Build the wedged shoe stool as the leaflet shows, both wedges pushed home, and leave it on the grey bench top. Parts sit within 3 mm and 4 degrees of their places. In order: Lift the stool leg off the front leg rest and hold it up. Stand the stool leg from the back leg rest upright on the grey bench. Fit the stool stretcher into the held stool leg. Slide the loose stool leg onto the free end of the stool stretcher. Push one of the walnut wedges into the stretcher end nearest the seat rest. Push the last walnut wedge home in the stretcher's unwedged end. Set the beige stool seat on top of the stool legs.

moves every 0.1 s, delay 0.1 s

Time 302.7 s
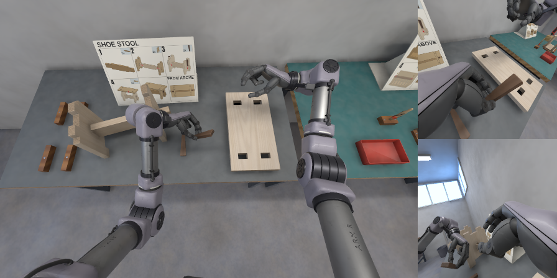C569 R536623345417537459445454569032t515523624i523570625m505570625r489540566l473538560e574612270 L492654318558566452456476413013t515470624i521442625m505443625r488458556l472461551e453646244

R500500499 L535484542494510490500
R500500499 L535484540494509492500
L534483535495508493500
R501501499 L531484529496507494500
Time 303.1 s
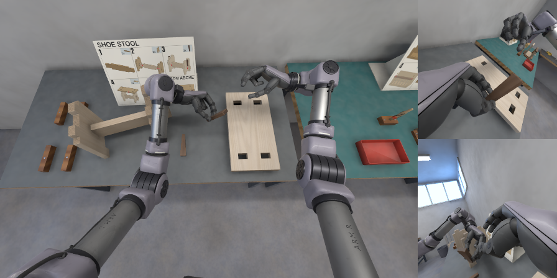C569 R536623344417537459445454570032t515523624i523570625m505570625r489540566l473538560e574613270 L506646334557553437440475424013t515470624i521442625m505443626r488457556l472460550e458632267

L522489519497504496500
L514493511498502498500
L507497505499501499500
hold
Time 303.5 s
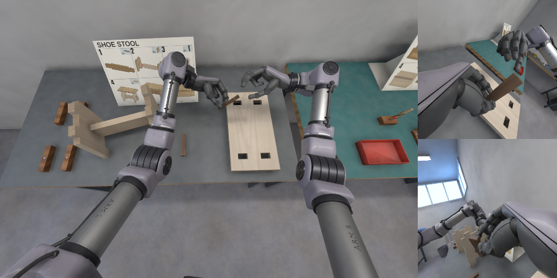C569 R536623344417537459445454570032t515523624i523570625m505570625r489540566l473538560e574613270 L516641343555546430432476431013t515470624i521442625m505443626r488457556l472460550e462618279

L500500501500499500500
hold
L500501500
hold
